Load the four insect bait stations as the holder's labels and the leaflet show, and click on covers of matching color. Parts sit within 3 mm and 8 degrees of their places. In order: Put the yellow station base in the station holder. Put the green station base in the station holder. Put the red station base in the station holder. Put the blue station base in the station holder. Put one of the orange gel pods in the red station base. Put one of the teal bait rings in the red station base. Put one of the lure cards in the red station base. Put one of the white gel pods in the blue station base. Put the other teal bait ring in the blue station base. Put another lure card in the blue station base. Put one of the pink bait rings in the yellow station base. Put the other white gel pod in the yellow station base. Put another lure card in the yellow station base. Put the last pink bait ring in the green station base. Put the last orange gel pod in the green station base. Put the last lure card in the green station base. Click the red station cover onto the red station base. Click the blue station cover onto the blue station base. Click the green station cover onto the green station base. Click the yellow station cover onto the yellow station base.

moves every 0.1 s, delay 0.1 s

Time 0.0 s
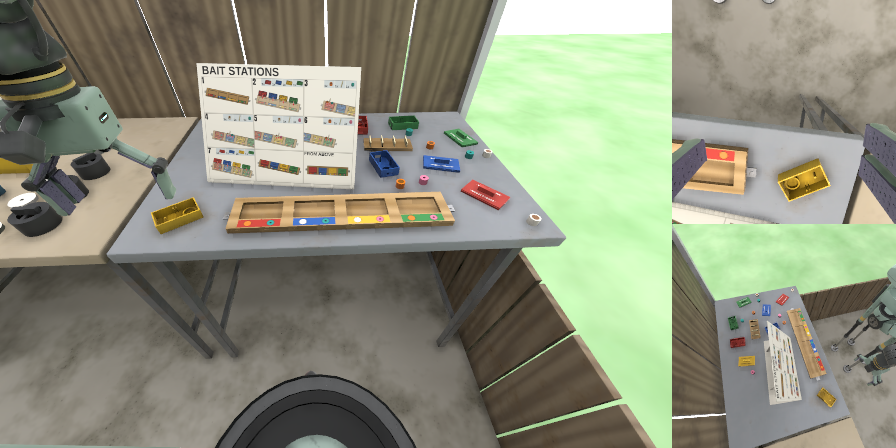C545 R421568328500600500402500482120e415543245

hold
R500497500
R500490500e500491500
R500481500e500482500
R500475500e500475501
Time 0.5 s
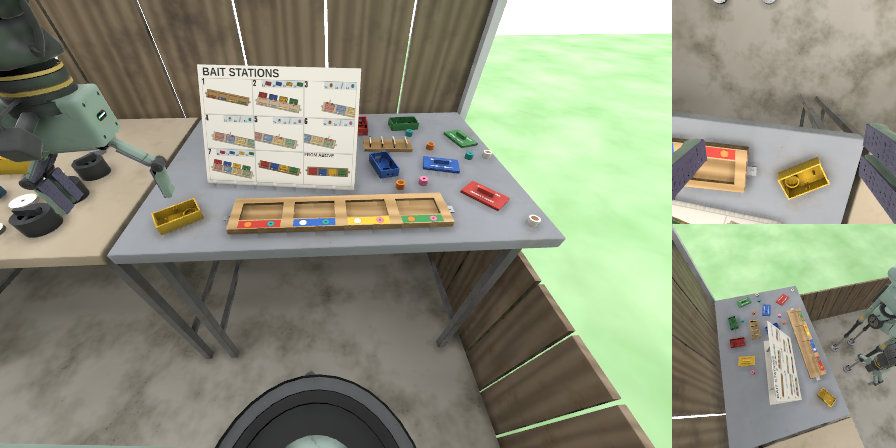C545 R421567327500600500402500482120e415544245

R500475500e500476501
R500476500e500476500
R500482500e499479499
R500490500e499487499
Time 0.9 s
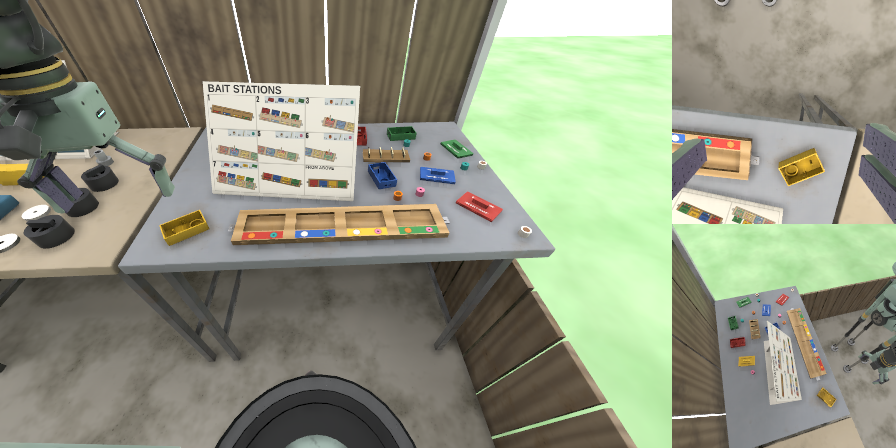C545 R421567328500600500402500482120e415544246

hold
hold
hold
hold
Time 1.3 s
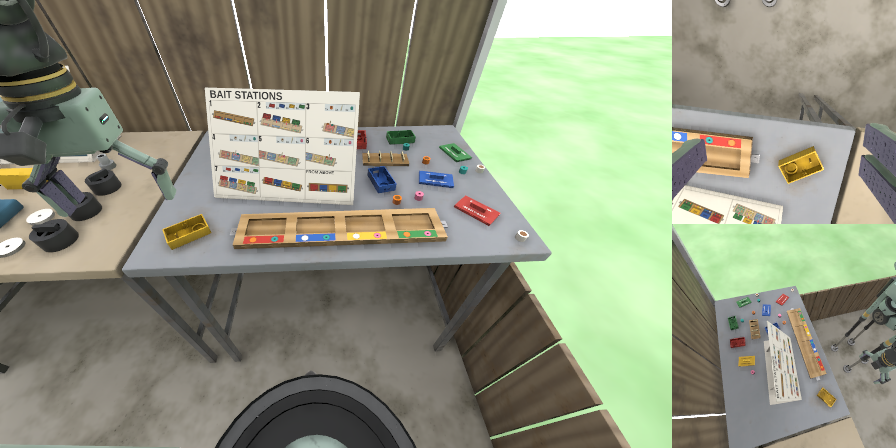C545 R421568328500600500402500482120e415544245

R497508508500505500460
R492517518500511500460
R487528530500518500460
R484536538500525500460e495514528
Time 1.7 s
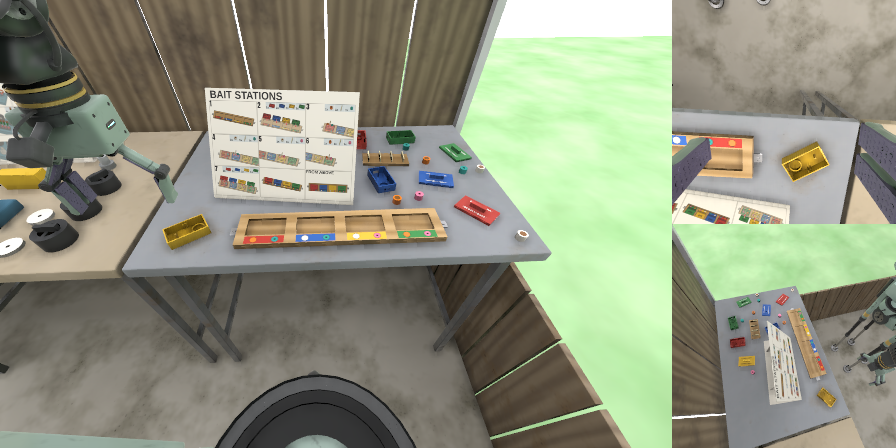C545 R419572332500600500400500492112e413546248

R482540542500530500466e498510530
R481540543501532501500e498515532
R481541543501533501500e497523535
R481543544501534501500e498527537
